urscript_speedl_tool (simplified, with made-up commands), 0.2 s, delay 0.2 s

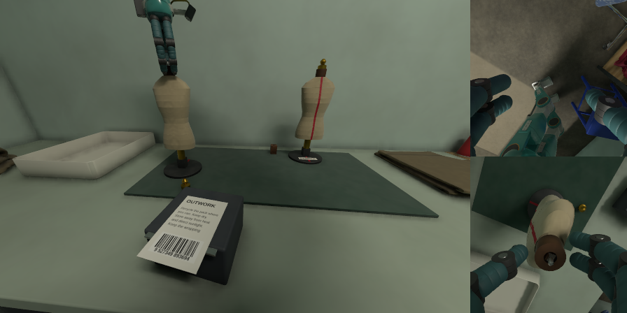R -170 -45 458, 3 100 -2, 37 -3 -93, 40, tips 0 -29 145, 12 28 147, -12 29 147. L -419 -6 -398, 1 100 0, -45 1 89, 73, tips 0 46 145, 12 -44 147, -12 -44 147. Base. Head -52 24. Camera 1054, 0 40 92, 100 0 0

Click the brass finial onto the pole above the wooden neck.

right: speedl(in_tool([-0.004, 0.005, -0.090, 0.00, 0.00, -0.04]), a=5)
right: rq_move(175)
right: set_thumb([0.000, 0.028, 0.000])
right: set_index([0.000, -0.025, 0.001])
right: set_middle([0.000, -0.028, 0.001])
left: speedl(in_tool([0.000, 0.000, 0.000, 0.00, 0.00, 0.00]), a=5)
left: rq_move(108)
left: set_thumb([0.000, 0.000, 0.000])
left: set_index([0.000, 0.000, 0.000])
left: set_middle([0.000, 0.000, 0.000])
set_base([0.000, 0.000, 0.00])
set_head([0.00, 0.00])
